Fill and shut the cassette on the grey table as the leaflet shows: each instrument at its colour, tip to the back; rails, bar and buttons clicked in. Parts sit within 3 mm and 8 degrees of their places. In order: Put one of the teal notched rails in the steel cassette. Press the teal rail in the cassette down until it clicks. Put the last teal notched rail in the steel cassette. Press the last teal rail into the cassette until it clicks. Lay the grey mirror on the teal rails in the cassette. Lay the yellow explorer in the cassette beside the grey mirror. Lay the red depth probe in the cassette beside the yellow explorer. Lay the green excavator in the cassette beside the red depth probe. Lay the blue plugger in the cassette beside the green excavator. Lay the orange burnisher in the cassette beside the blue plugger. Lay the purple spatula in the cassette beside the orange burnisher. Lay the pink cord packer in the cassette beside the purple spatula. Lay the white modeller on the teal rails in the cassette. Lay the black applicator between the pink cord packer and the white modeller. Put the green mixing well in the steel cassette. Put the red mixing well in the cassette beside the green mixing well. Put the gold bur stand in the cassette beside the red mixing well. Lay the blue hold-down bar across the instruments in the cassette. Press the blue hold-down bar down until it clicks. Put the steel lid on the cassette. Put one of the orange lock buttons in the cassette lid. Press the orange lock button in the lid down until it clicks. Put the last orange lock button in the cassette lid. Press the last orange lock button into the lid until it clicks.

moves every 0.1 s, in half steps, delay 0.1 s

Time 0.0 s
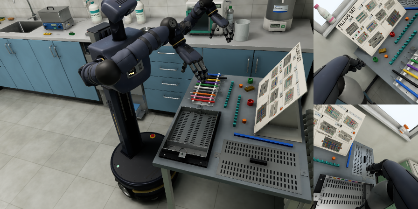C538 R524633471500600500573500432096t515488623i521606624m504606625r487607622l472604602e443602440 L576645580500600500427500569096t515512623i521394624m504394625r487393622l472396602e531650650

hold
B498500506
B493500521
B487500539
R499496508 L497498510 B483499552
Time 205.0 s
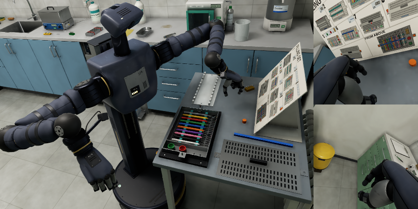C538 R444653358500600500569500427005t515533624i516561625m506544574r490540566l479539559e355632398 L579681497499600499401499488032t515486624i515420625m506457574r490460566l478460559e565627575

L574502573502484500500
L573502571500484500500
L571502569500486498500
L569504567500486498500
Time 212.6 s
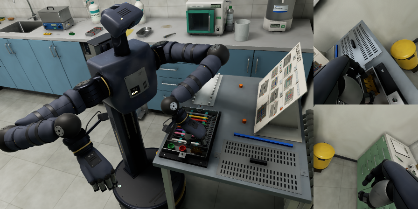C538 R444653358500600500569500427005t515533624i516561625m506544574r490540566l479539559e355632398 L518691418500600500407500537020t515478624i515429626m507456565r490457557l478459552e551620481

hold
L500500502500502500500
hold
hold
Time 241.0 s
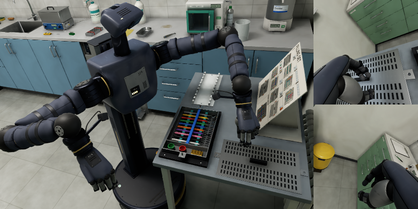C538 R444653358500600500568500427005t515533624i516561625m506544574r490540566l479539559e355632398 L564682415500600500500500600026t515473625i524432625m506431625r490459566l479461559e571618517

L538506463500534500500
L535506465500532498500
L531506466498528498500e482526445
L529508470498522500500
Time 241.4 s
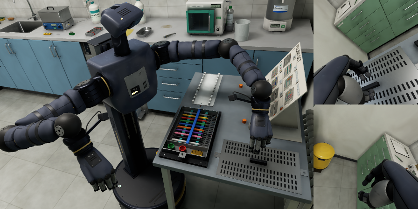C538 R444653358500600500568500427005t515533624i516561625m506544574r490540566l479539559e355632398 L573683407500600501526500597027t515474624i524432625m506432626r490459566l479461559e569628507

L524512477500514500500
L516512484500508500500
L509508493
hold
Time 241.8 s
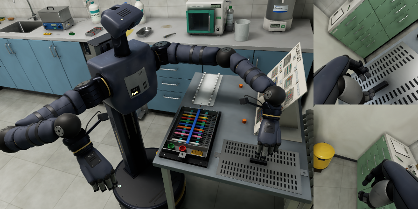C538 R444653358500600500568500427005t515533624i516561625m506544574r490540566l479539559e355633398 L578686401499600500537500593027t515474624i524432625m506432626r490459566l479461559e565633497

hold
L498516502
L496532501498498498500
L497538504
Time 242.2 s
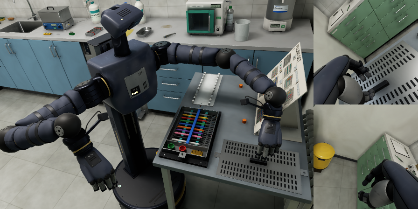C538 R444653358500600500569500427005t515533624i516561625m506544574r490540566l479539559e355633398 L578688401500600500537500593027t515474624i524432625m506432626r490459566l479461559e565635497

L499534504
L498532502
L498528500
L500522500
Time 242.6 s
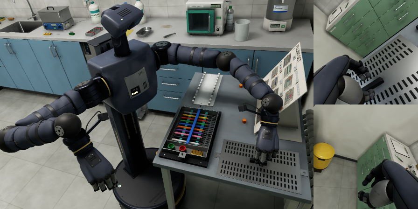C538 R444653358500600500569500427005t515533624i516561625m506544574r490540566l479539559e355633398 L577696402500600499537500593027t515474624i524432625m506432626r490459566l479461559e565639498

L500518500
L500510500
hold
hold
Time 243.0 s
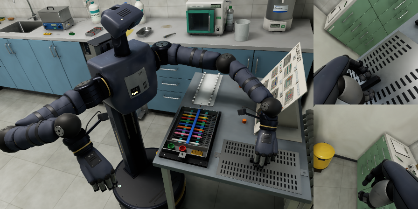C538 R444653358500600500569500427005t515533624i516561625m506544574r490540566l479539559e355633398 L577699401500600499537500593027t515474624i524432625m506432626r490459566l479461559e565640498

Lt500495500i500505500m500506500
hold
Lt500495500i500505500m500506500
Lt500496500i500506500m500506500
Lt500496500i500505500m500506500
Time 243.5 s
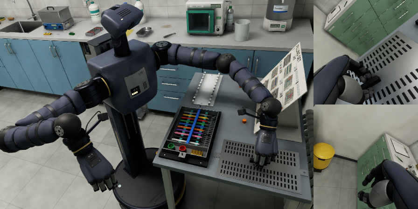C538 R444653358500600500568500427005t515533624i516561625m506544574r490540566l479539559e355633398 L577699401500600499537500593016t515469624i524437626m506438626r490459566l479461559e565640498

Lt500496500i500506500m500506500
Lt500496500i500506500m500501500
Lt499500500i500506500
Lt500495499i499502499m500504498
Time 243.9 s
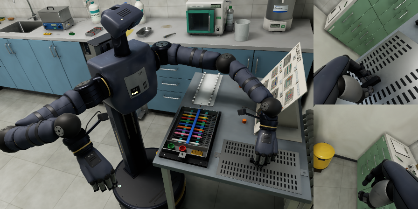C538 R444653358500600500568500427005t515533624i516561625m506544574r490540566l479539559e355633398 L577699401500600499537501593010t515467625i524442626m506442626r490459566l479461559e565640498

Lt501488496i499505497m499508496r500500498l500500498
Lt502481493i498507496m499510495r500500497
Li498508496m499509496l501500497
Li498509497m500509496r500500497
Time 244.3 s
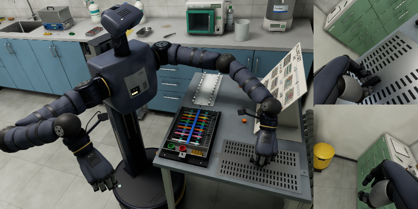C538 R444653358500600500568500427005t515533624i516561625m506544574r490540566l479539559e355633398 L577699401500600499537500593007t515465624i524443625m506443625r490459564l478461558e565640498

Lr500500497l501499498
Ll501500498
Lr500500497l500500498
hold
L500494500r500499497l500500498
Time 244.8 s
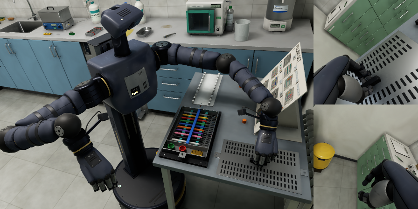C538 R444653358500600500569500427005t515533624i516561625m506544574r490540566l479539559e355633398 L577699401500600499537501593007t516465624i524443625m507443625r490460560l479460554e565640498

L500484500
L500464500r500499498l500499498e502474500
L500440502
L498424502
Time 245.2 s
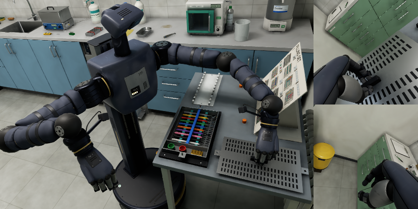C538 R444653358500600500569500427005t515533624i516561625m506544574r490540566l479539559e355632398 L577692401500600499537500593007t516465624i524443626m507443626r490459557l478460552e565636498

L498420502r499499499l500499499
L495428503
L491446509
L475462521e510466526
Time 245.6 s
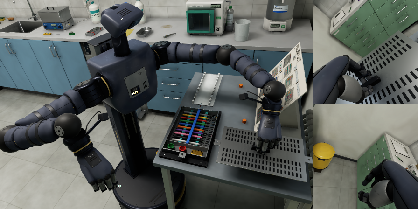C538 R444653358500600500569500427005t515533624i516561625m506544574r490540566l479539559e355633398 L576678402500600499537500593007t516465624i524443626m507443626r490458556l478459551e566629500

L456470536
L440476552
L433482559
L431488561
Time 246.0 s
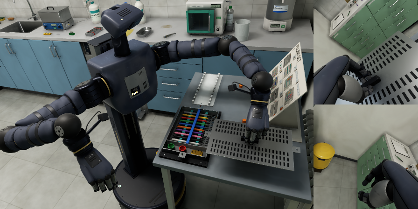C538 R444653358500600500569500427005t515533624i516561625m506544574r490540566l479539559e355633398 L566673411501600499537501593007t516465624i524443626m507443626r490458556l478459551e569624509

L429492560e510474556
L429494560502498500500e506472553
L429496560502494500500e503472551
L438498552500486500500
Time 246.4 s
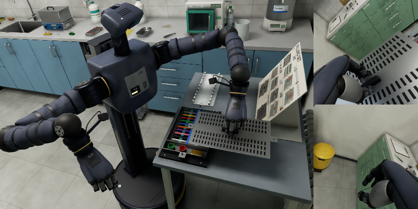C538 R444653358500600500569500427005t515533624i516561625m506544574r490540566l479539559e355632398 L549672426501600500535500594007t516465624i524443626m507443626r490458556l478459551e572617526

L454498538500474500500
L468498528502464502500
L475500521502462502500
L477500519500462500500
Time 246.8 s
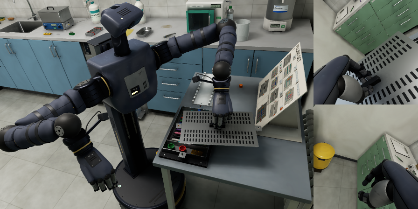C538 R444653358500600500568500427005t515533624i516561625m506544574r490540566l479539559e355632398 L541672432501600500515500599007t516465624i524443626m507443626r490458556l478459551e571612531

L477500519500462500500
L477500519500462500500
L477500519500462500500e490476488
L477500519500462500500
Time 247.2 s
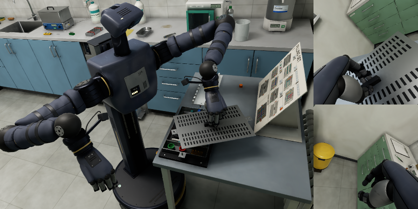C538 R444653358500600500569500427005t515533624i516561625m506544574r490540566l479539559e355632398 L536673437501600500483500598007t516465624i524443626m507443626r490458556l478459551e569606530

L477500519502462500500
L477500519502464500500
L477502519500464500500
L477504519500462500500
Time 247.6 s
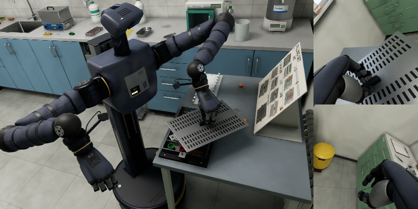C538 R444653358500600500569500427005t515533624i516561625m506544574r490540566l479539559e355632398 L532674441501600500459500591007t516465624i524443626m507443626r490458556l478459551e568603527

L477504517500462500500e483480461
L477504517500462500500e482480457
L477504519502462500500e480482455
L477506519502462500500e480486455
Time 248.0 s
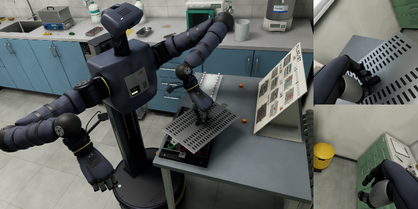C538 R444653358500600500569500427005t515533624i516561625m506544574r490540566l479539559e355632398 L526675445500600500432500573007t516465624i524443626m507443626r490458556l478459551e564599516

L479506519500464500500e476488454
L479508519500464500500
L479510517500464500500
L477516517500466500500
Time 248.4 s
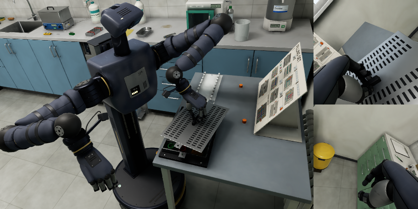C538 R444653358500600500569500427005t515533624i516561625m506544574r490540566l479539559e355632398 L522677449500600500416500554007t516465624i524443626m507443626r490458556l478459551e560597509

L477522517500472500500
L484526514502480500500
L493526509502490500500
L497518504
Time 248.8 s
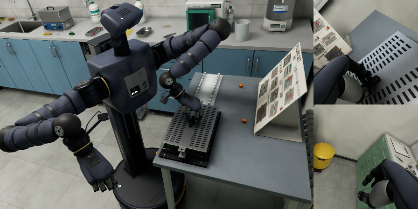C538 R444653358500600500568500427005t515533624i516561625m506544574r490540566l479539559e355632398 L518683452500600501407500537007t516465624i524443626m507443626r490458556l478459551e556600498

L500506502500500500500
hold
hold
hold
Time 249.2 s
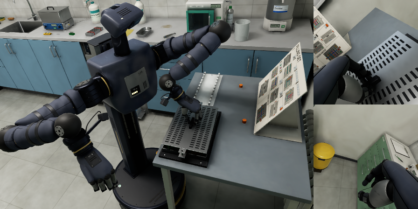C538 R444653358500600500569500427005t515533624i516561625m506544574r490540566l479539559e355632398 L518685452500600501407500537007t516465624i524443626m507443626r490458556l478459551e556601497

L500498500
L500500500500500498500
L500502500
L500502500498500498500
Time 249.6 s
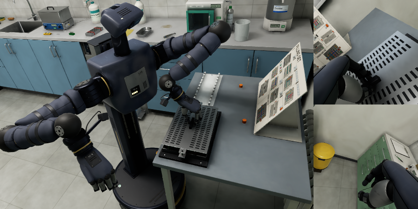C538 R444653358500600500568500427005t515533624i516561625m506544574r490540566l479539559e355632398 L518685452501600501407501537007t516465624i524443626m507443626r490458556l478459551e556601497

L500500500498502498500
L500500500
L500502500
L500502502
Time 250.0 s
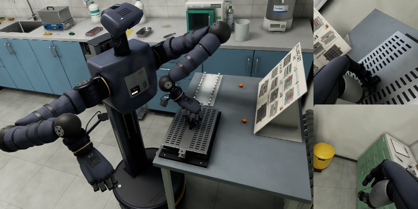C538 R444653358500600500568500427005t515533624i516561625m506544574r490540566l479539559e355632398 L518686452502600500408502538007t516465624i524443626m507443626r490458556l478459551e556601496

L498502502
L498504500e495496495
L500504500
L500504500
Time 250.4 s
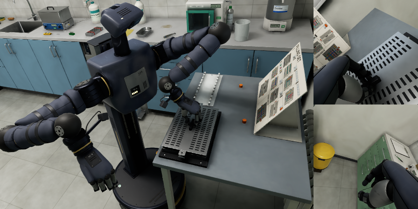C538 R444653358500600500569500427005t515533624i516561625m506544574r490540566l479539559e355632398 L518687452502600500408502538007t516465624i524443626m507443626r490458556l478459551e555601495

L500504502
L500504500
L500502500
L500500500
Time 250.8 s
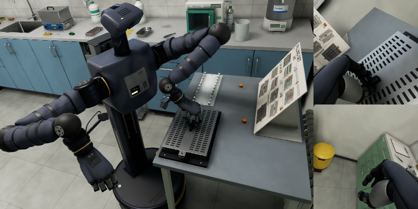C538 R444653358500600500569500427005t515533624i516561625m506544574r490540566l479539559e355632398 L518688452502600500408502538007t516465624i524443626m507443626r490458556l478459551e555602495

hold
L500498502
hold
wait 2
L498502500
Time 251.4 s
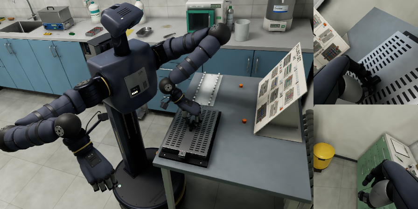C538 R444653358500600500568500427005t515533624i516561625m506544574r490540566l479539559e355632398 L518689452502600500408502538007t516465624i524443626m507443626r490458556l478459551e555602494

L500508500t501487496i499507497m499507497r500499499
Lt500496499i500502499m500502499r500499500
Lt500501500i500499500m500499500r500501500
Lt500502500i500498500m500498500r500501500
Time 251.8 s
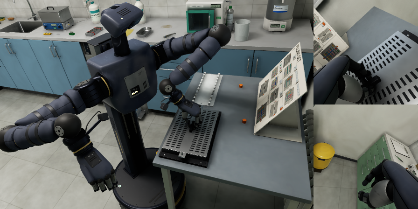C538 R444653358500600500569500427005t515533624i516561625m506544574r490540566l479539559e355632398 L518690452502600500408502538009t516467625i524442626m507443626r490458556l478459551e555603494

Lt500503500i499497500m500497500
Lt500504500i500496500m500496500
Lt500507500i500492500m500492500r500501502l500500503
Lt500504500r500501506l500501503
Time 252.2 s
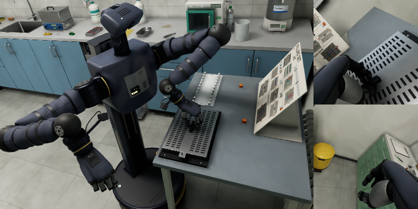C538 R444653358500600500569500427005t515533624i516561625m506544574r490540566l479539559e355632398 L518690452502600500408502538018t516471625i524438626m507438626r490459557l478459552e555603494

Ll501503504
Lm499498500l501502505
Lr500500502l500500503
Lr500500502l500499503
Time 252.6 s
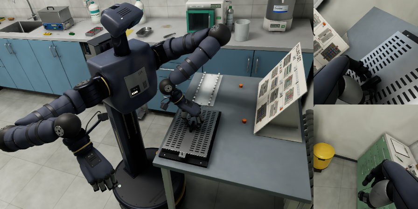C538 R444653358500600500568500427005t515533624i516561625m506544574r490540566l479539559e355632398 L518690452502600500408502538025t515473625i524433625m507433626r490459562l479461557e555603494

Lr500500502l500500502
Lr500500502
Lr500500502
L500498500l501500501
L500486500
L500472500
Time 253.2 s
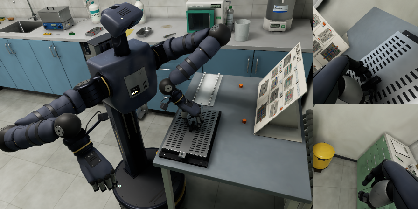C538 R444653358500600500568500427005t515533624i516561625m506544574r490540566l479539559e355632398 L518689452502600500408502538025t515473625i524433625m506433626r490460565l479461560e555602495

L498458502
L500454502
L500470502
L500490500
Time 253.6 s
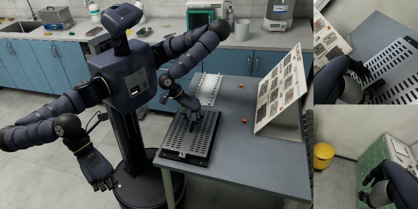C538 R444653358500600500569500427005t515533624i516561625m506544574r490540566l479539559e355632398 L518681452502600500408502538025t516473625i524433625m506433626r490460566l479461560e555598499

hold
hold
B499500501
B494500510
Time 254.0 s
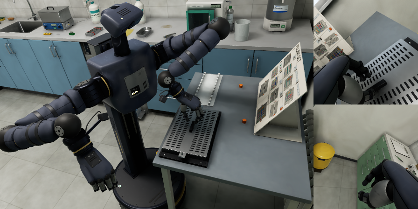C538 R444653358500600500569500427005t515533624i516561625m506544574r490540566l479539559e355632398 L518680452502600500408502538025t516473625i524433625m506433626r490460566l479461560e555598499

B486500527
R501498504 B477499545
L501498508 B470498556
B468498559
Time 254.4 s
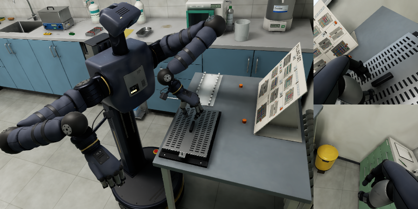C538 R454653364500600500575500434005t515533624i516561625m506544574r490540566l479539559e363632395 L518680465502600501404502529025t516473625i524433625m506433626r490460566l479461560e549598520

B470498555
B475499545
B483500528
R501502496 B493500511
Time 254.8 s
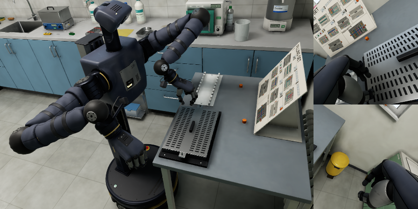C538 R467653378500600500585500447005t515533624i516561625m506544574r490540566l479539559e371632393 L515680487502600500401502514025t516473625i524433625m506433626r490460566l479461560e539598542

R501502496 L501502494
hold
hold
R498498502
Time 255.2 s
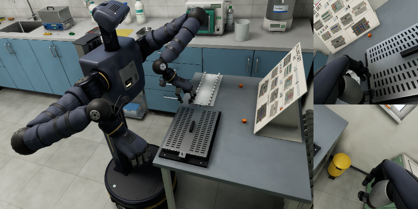C538 R468653378500600500585500447005t515533624i516561625m506544574r490540566l479539559e371632393 L515681487502600501401502513025t516473625i524433625m506433626r490460566l479461560e539598542

hold
hold
hold
hold
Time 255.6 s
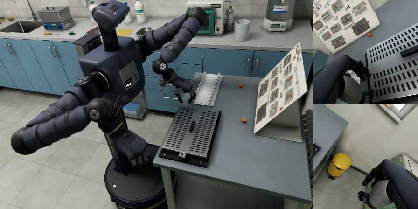C538 R468653378500600500585500447005t515533624i516561625m506544574r490540566l479539559e371632393 L515680487502600501401502513025t516473625i524433625m506433626r490460566l479461560e539598542

Lt499505501i499493502m500505497
Lt499517502i497480502m499518484
Lt500530501i494469500m499523466
Lt500533498i494469497m500517460
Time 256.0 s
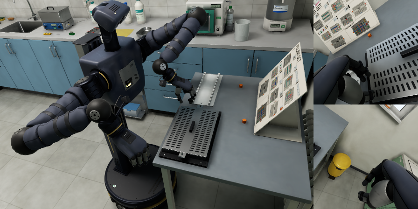C538 R468653378500600500585500447005t515533624i516561625m506544574r490540566l479539559e371632393 L515680487502600501401502513035t515483626i522421628m505445616r490460566l479461560e539598542

Lt501524496i494480496m501505468
Lt500512497m501502484
Lm501502493
Lm500501495
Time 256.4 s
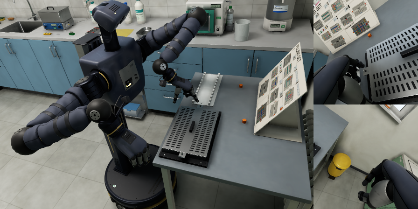C538 R468653378500600500585500448005t515533624i516561625m506544574r490540566l479539559e371632393 L515680487502600501401502513071t515511623i516395624m506457578r490460566l479461560e539598542

L502500502t500492501i500504501
L509500505t500489501i500511501m500499498
L520500513500502500500t500488501i500512501
L539502522500508500500t500488500i500513500
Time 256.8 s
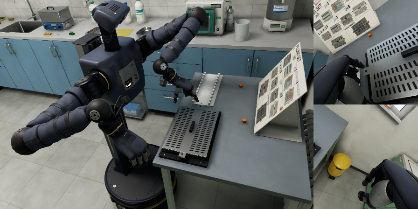C538 R468653378500600500585500448005t515533624i516561625m506544574r490540566l479539559e371632393 L516680488502600501401502513058t515503624i515403625m506457574r490460566l479461560e540598545

L556502532500514500500t500488500i500513500
L573502543500520500500t500487500i500513500
L584502549500526502500t500487500i500513500e508522639
L588502551500530502500t500489500i500512500e495528647
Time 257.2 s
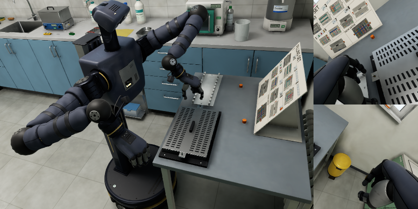C538 R468653378500600500585500448005t515533624i516561625m506544574r490540566l479539559e371632393 L527681494502600501403502523039t515491624i515417625m506457574r490460566l479461560e543601561

L588502551498530500500t500491500i500505500e484536641
L588502551498530500500t500493500i500504500e478560638
L590502551500530500500t500498500i500503500e472568623
L590504551500532500500t500501500i500501500e465564602
